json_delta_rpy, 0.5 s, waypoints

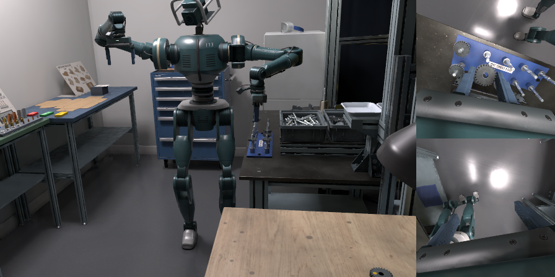R 309 -368 1227, 0 0 -100, 0 -100 0, 110. L 443 286 959, 0 -4 -100, -100 -1 0, 41. Base. Camera 2158 184 1410, -95 -7 -30, -6 100 -4

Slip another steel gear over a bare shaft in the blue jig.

{"right": {"position": {"x": -0.2, "y": 0.1, "z": 0.2}}, "left": {"position": {"x": -3.0, "y": -19.1, "z": -38.0}, "rotation": {"roll": -0.7, "pitch": 0.1, "yaw": -3.6}, "grip": 0.28}, "base": {"forward": 0.2, "left": -0.2, "turn_left": 0.0}}
